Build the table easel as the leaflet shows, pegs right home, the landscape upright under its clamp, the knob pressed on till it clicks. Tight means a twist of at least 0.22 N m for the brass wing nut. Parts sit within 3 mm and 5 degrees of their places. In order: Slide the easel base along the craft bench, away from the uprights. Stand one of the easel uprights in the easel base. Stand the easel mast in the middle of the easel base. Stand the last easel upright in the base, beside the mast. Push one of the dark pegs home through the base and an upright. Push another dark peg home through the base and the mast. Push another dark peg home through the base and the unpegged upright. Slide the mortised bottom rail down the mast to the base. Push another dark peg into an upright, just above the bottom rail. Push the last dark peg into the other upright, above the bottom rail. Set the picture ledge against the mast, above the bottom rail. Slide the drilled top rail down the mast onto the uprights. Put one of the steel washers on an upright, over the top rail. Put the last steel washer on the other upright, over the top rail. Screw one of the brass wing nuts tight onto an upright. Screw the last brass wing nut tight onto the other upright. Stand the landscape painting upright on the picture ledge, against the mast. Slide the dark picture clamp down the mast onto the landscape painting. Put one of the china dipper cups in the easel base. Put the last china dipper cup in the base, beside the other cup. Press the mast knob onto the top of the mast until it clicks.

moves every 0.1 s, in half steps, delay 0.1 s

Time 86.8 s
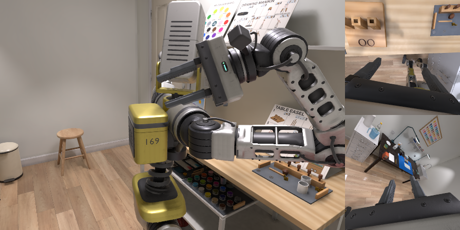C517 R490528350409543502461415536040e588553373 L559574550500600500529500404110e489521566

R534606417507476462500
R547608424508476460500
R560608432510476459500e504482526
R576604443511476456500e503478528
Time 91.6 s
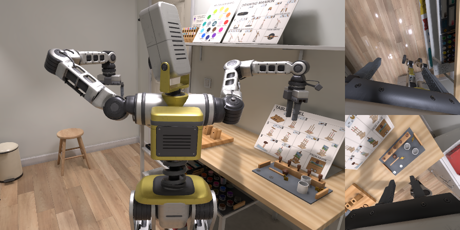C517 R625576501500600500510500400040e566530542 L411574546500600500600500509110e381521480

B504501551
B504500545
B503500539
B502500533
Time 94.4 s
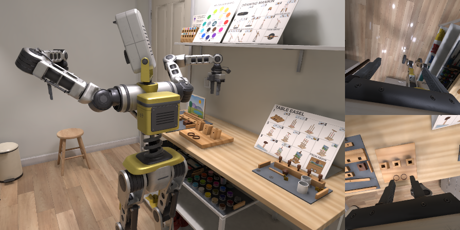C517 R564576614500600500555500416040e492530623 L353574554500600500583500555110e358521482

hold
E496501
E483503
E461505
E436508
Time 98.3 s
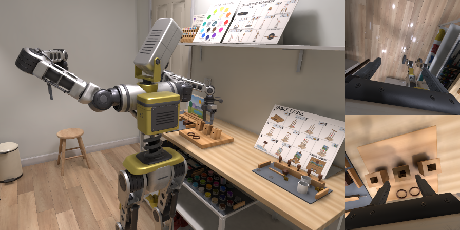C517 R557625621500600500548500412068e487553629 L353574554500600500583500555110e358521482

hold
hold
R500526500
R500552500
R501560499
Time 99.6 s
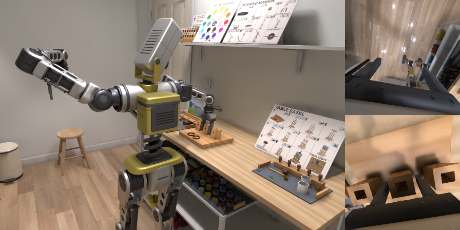C517 R557640621500600500548500412065e490561630 L353574554500600500583500555110e358521482

R500500500500500500460
R500500500500500500490
R500500500500500500490
R500500500500500500490
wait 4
R500500489500498500500
R499498477
R500498456500496500500
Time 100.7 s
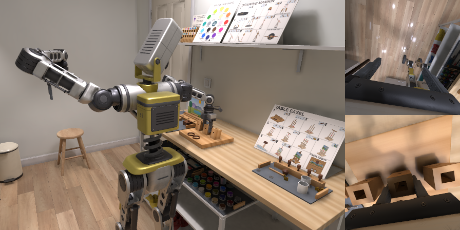C517 R557640620500600500548500412048e490561630 L353574554500600500583500555110e358521482

R500496436500494500500
R501496426500496500500
R501494424500496500500
R499492434500496500500
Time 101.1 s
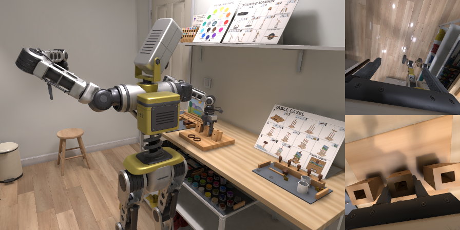C517 R557640610500600501552501414047e492562631 L353574554500600500583500555110e358521482

R498492443
R500492459499502501500
R499492472499500501500
R500496486
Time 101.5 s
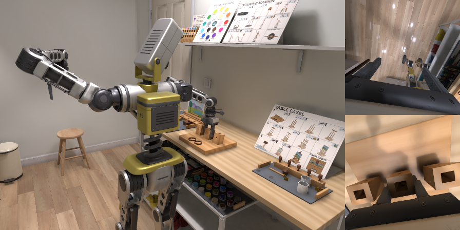C517 R557640599500600500553500415048e496564631 L353574554500600500583500555110e358521482

R500498492
hold
R500500494
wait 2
R500500500500500500500
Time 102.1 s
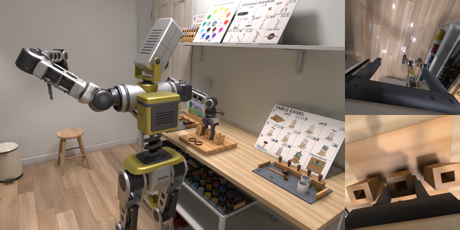C517 R557640599500600500553500415048e496564631 L353574554500600500583500555110e358521482

hold
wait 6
R500500500500500500520
hold
hold
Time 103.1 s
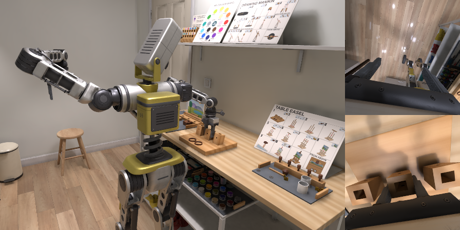C517 R557640599500600500553500415067e496564631 L353574554500600500583500555110e358521482

hold
R500496500
R500482497
R500464494
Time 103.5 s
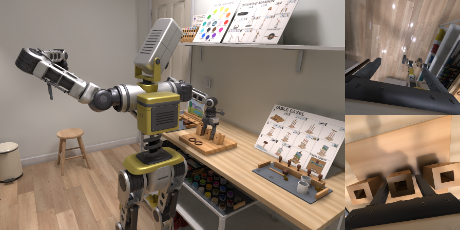C517 R557639598500600500553500415068e496563631 L353574554500600500583500555110e358521482

R500446497
R499430501501496501500
R499420507507480504500
R498420514513464504466
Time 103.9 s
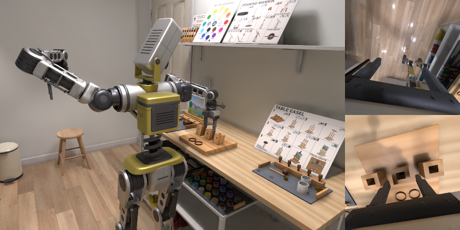C517 R557624599499600503559503419068e495556631 L353574554500600500583500555110e358521482

R495446517516458504500
R493476519514462502500
R496494513508478500500
hold
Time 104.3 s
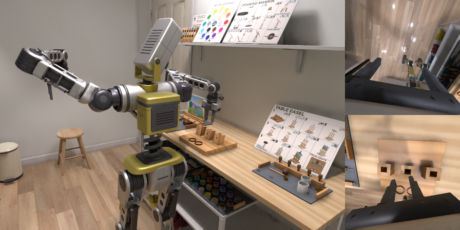C517 R556617602496599512577510437034e495551630 L353574554500600500583500555110e358521482

R500500500
hold
B501500500
B506500500
B515500499
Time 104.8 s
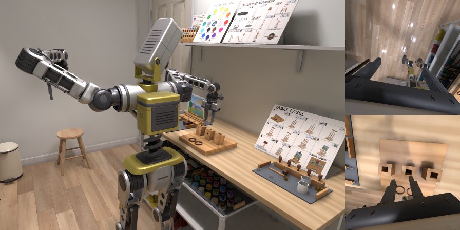C517 R555616602496599512577510437034e495551631 L353574554500600500583500555110e357521483

B526500499
B536500499
B545500499
B552500498
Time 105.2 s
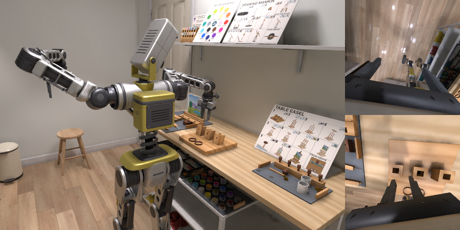C517 R547617615496599512577511437034e487551644 L345574567500600500584500555110e349521495

B558500498
B563500497
B566500497
B567500498
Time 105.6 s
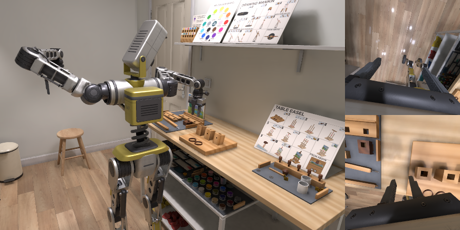C517 R533617637497599512576510436034e473551666 L330574591500600500584500554110e334521519

B566500498
B564499498
B560499498
B555500498
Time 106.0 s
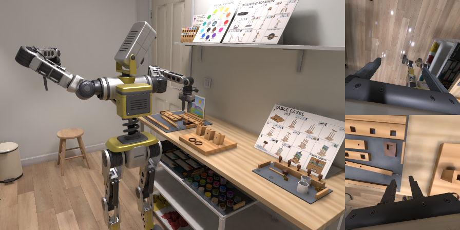C517 R518617661497599512576510436034e459551690 L315574616500600500584500554110e319521544

B549500498
B541500498
B532500499
B523500499
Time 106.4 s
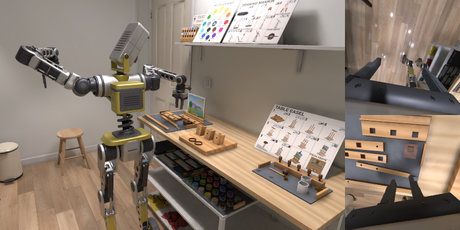C517 R509617676497599512576510435034e449551706 L305574633500600500585500553110e309521560

B513500500
hold
hold
hold
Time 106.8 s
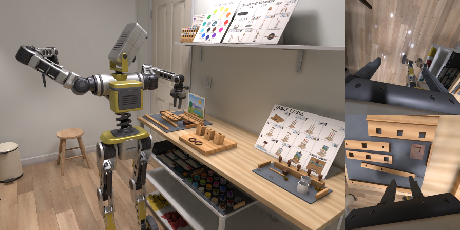C517 R507617679497599512576510435034e448551709 L304574635500600500585500553110e307521563

hold
hold
R494502513507482498500
R487506526514462499500
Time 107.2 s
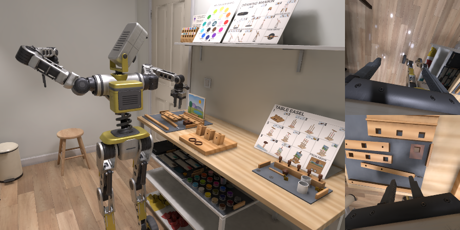C517 R507617680497599514579511440034e447551708 L304574635500600500585500553110e307521563

R479514538520448499500
R471524547524442497500
R465534554527440494500
R459544557526440492500
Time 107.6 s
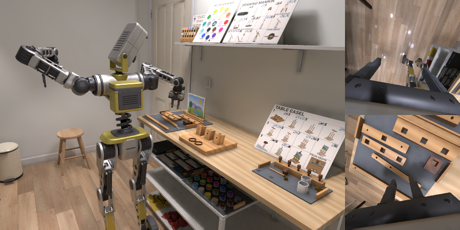C517 R501622690490596528597516480034e445549708 L304574635500600500585500553110e307521563

R455552559528440490500
R451556561531442490500
R451556558529448491500
R456554549525454490500
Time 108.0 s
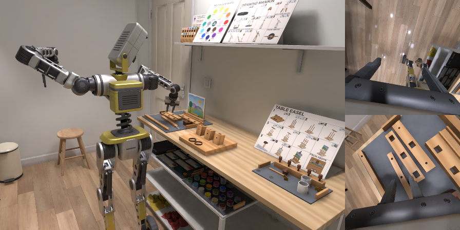C517 R490634703481589542596508526034e441555707 L304574635500600500585500553110e307521563

R468546536521466492500
R480534522515478495500
R491518510507490498500
hold
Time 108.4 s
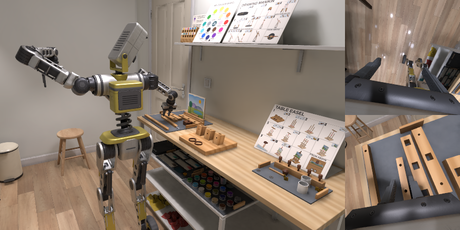C517 R485642708477585548590500543034e439561707 L304574635500600500585500553110e307521563

R500500500500500500500
hold
hold
hold
R501498499
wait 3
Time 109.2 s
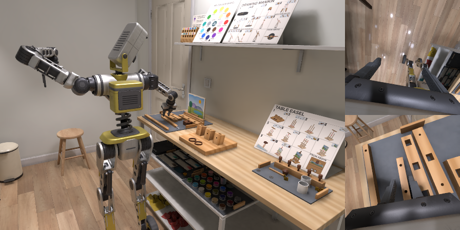C517 R485642708477585548590500543034e439561707 L304574635500600500585500553110e307521563

R501504496
R504510493
R504518493
R503524497
R500528500
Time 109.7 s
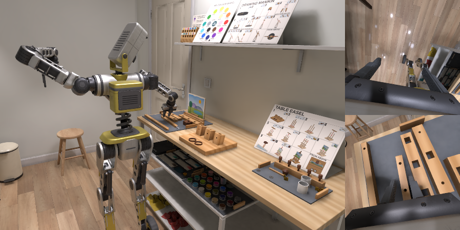C517 R486644707477585548590500543034e441565708 L304574635500600500585500553110e307521563

R500530500
R500524500
R500514500
R500506500
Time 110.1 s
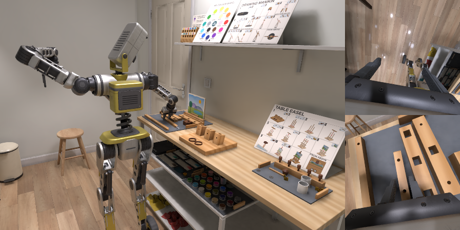C517 R486650707477585548590500543034e442568708 L304574635500600500585500553110e307521563

hold
hold
R500500500500500500466
hold
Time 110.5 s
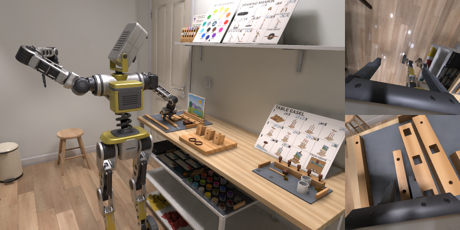C517 R486650707477585548590500543028e442568708 L304574635500600500585500553110e307521563

hold
hold
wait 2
R500482500
R501462499500502500500
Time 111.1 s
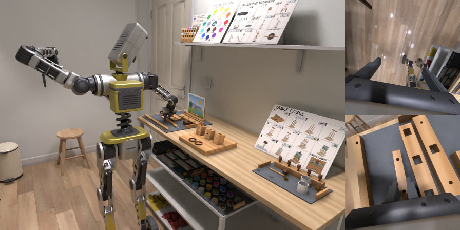C517 R486649707477585548590500543021e442567708 L304574635500600500585500553110e307521563

R511440497500508500500e500458503
R529428491500516503500e516450503
R567440474497538506500
R601462459496558510500
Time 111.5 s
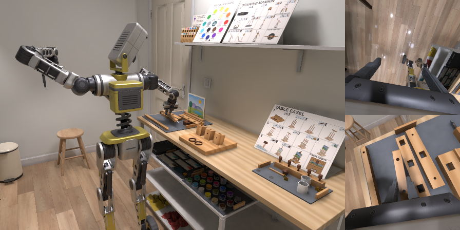C517 R493636704483585550596502529021e446559709 L304574635500600500585500553110e307521563

R618482450496568513500
R620492444498570514500
R616496437501570514500
R612498432502570513500
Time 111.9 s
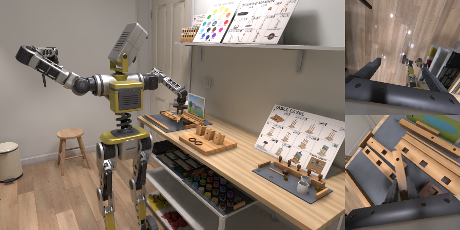C517 R519633692501585553596514477021e472559710 L304574635500600500585500553110e307521563

R611500428504570514500
R606500424505570515500
R602500420508568515500
R599500414509568514500
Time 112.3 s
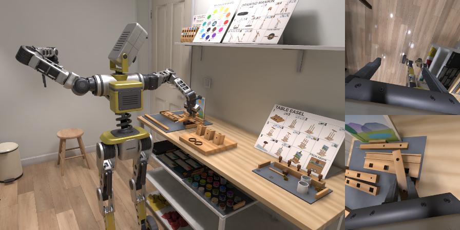C517 R543633675519583552569526433021e496559702 L304574635500600500585500553110e307521563

R593500409512570514500
R588500405514570515500
R585500402516568515500
R582498396518568513500
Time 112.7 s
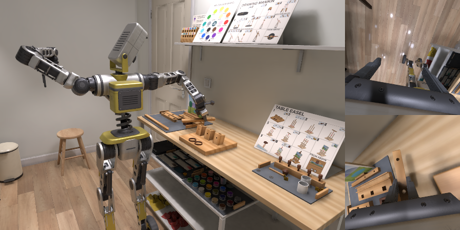C517 R563633655536581546523540411021e514561689 L304574635500600500585500553110e307521563

R575496393519568512500
R571494391521568513500
R566492387525568511500
R560490385528568511500
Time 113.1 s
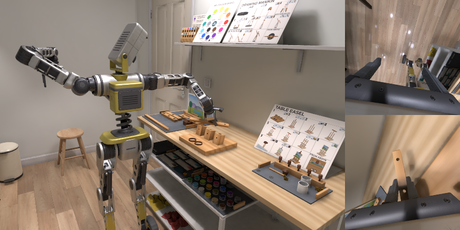C517 R579632630549579537473554420021e526564673 L304574635500600500585500553110e307521563

R553488381529568510500
R547484381532568510500
R539482382536566508500
R532478384537564507500
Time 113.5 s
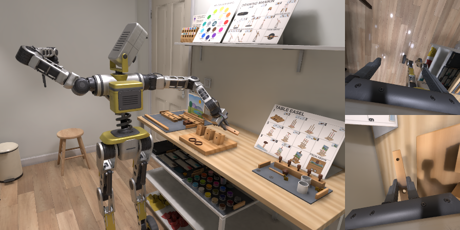C517 R589629604560575528437566459021e534566654 L304574635500600500585500553110e307521563

R522474388540562506500e515492414
R516470396543560506500
R505466408544558505500
R494466422547554507500
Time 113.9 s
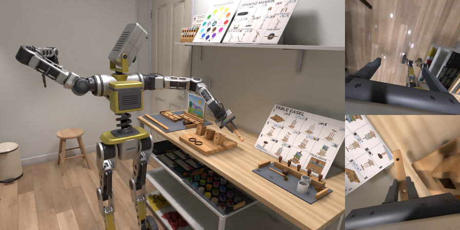C517 R593623581568570522427567514021e536565636 L304574635500600500585500553110e307521563

R485460438551550509500
R475456456554546511500
R462454485558542517500
R453454514558536522500
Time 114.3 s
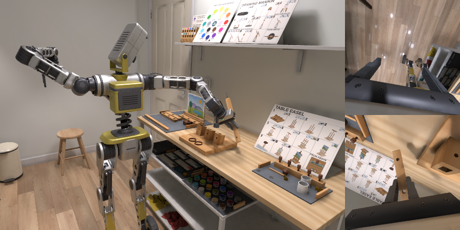C517 R587614572569567525435544562021e536560627 L304574635500600500585500553110e307521563

R448460540555530525500
R448468558548524527500
R459482557535516524500
R473496548525508517500
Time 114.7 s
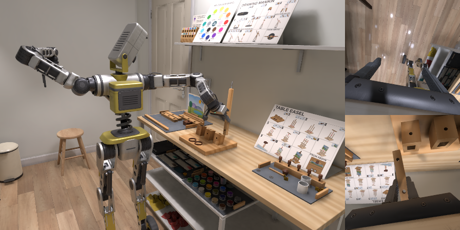C517 R577607582563569536445507583021e536556632 L304574635500600500585500553110e307521563

R486502528513504509500
R495502509
hold
hold
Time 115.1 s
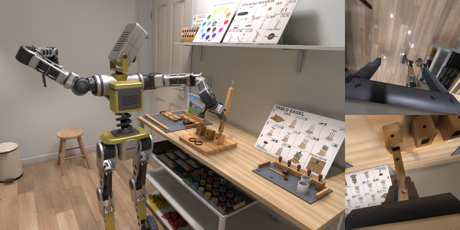C517 R575607585561569539446500584021e536556634 L304574635500600500585500553110e307521563

hold
R500502500
R500506500
R500508500
R500510500
R499510499
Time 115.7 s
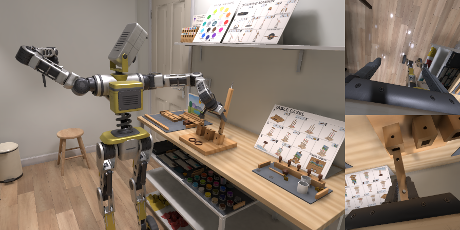C517 R575609585561569539446500584021e536556634 L304574635500600500585500553110e307521563

R499510499
R497510500
R497512500500498500500
R499512499
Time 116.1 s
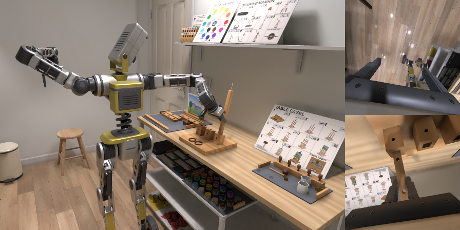C517 R575611585561569539446500584021e536557634 L304574635500600500585500553110e307521563

R499510499
R497510500
R497510500
R499512499
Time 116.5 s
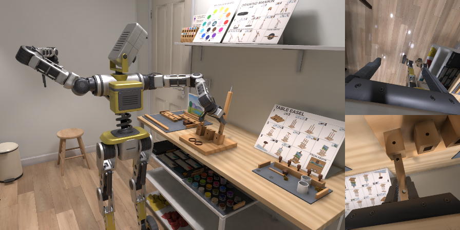C517 R574614585560569539446500584021e536558633 L304574635500600500585500553110e307521563

R497512497
R499510499
R499510499
R497510500
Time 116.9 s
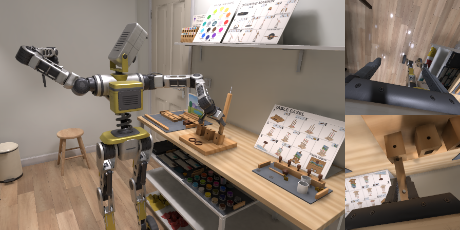C517 R574616584560570539446500584021e536559632 L304574635500600500585500553110e307521563

R497512500
R499512499
R499510499
R499510499
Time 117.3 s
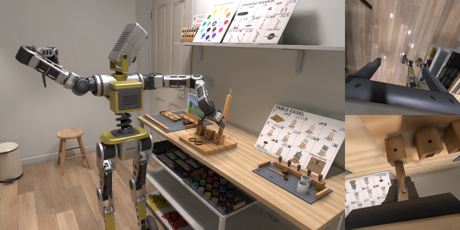C517 R573619584560569539446500584021e536559631 L304574635500600500585500553110e307521563

R497510500
R497510500
R497512500
R499512499
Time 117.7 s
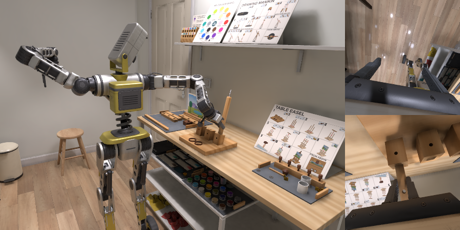C517 R573621584560569539446500584021e536560631 L304574635500600500585500553110e307521563

R499510499
R499510499
R499508499
hold
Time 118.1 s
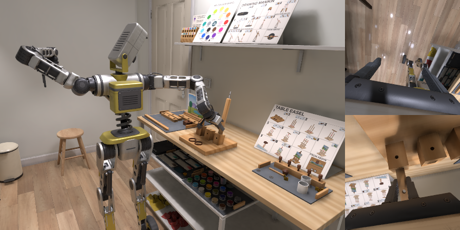C517 R573623584560569539446500584021e536561630 L304574635500600500585500553110e307521563

hold
R500500500
hold
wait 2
R500500500500500500510
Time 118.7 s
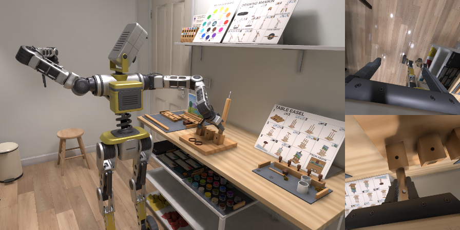C517 R573623584560569539446500584021e536561630 L304574635500600500585500553110e307521563

R500500500500500500509
hold
hold
R499500499
R488492492
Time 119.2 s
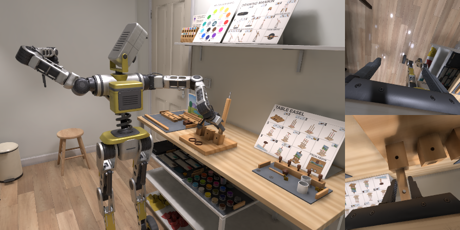C517 R573623584560569539446500584030e536561630 L304574635500600500585500553110e307521563

R474484487501500501500
R456476492505502507500
R440478510509504514504
R426500546520510532500
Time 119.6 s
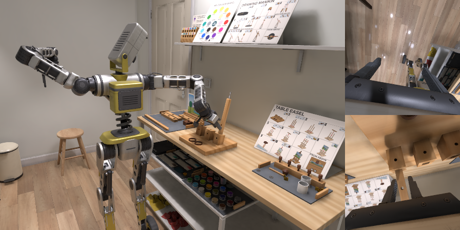C517 R563619583557571541447494585030e536559629 L304574635500600500585500553110e307521563

R415524577531516552500
R413532591534518560500
R411532593532520561500
R410532594527524562500
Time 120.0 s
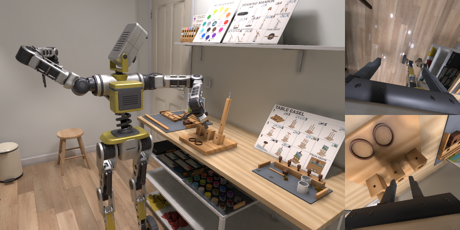C517 R544624601533579552470457585034e536560641 L304574635500600500585500553110e307521563

R409530595526524564500
R410526594523524564500
R410524594518526564500
R410522594515528564500
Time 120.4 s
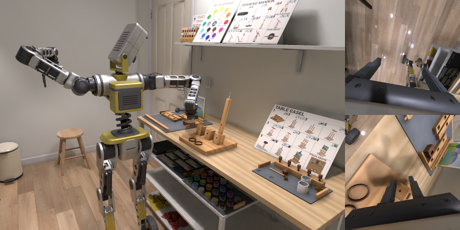C517 R525630621506579561512439578034e534563655 L304574635500600500585500553110e307521563

R414520592512528565500
R426518579509522556500
R444512560505516542500
R468506533503510524500
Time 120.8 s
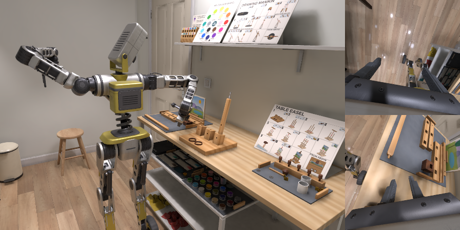C517 R509634638487573567549446569034e530565666 L304574635500600500585500553110e307521563

hold
hold
hold
R500500500 B501500500
B509500500
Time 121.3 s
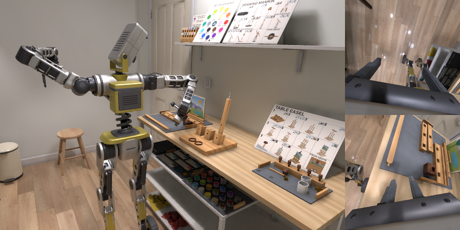C517 R508634639485572567552448568034e529565667 L304574635500600500585500553110e307521563

B522500500
B537500500
B549500499
B555500499
